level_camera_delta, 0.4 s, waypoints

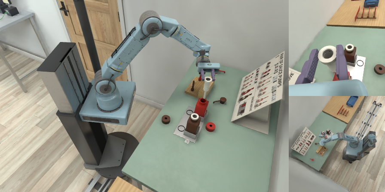R 263 630 720, -10 18 -98, -99 0 10, 36. Base. Camera 925, -3 72 70, 100 4 0

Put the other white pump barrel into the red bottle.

R501580500500500504490 B500500500
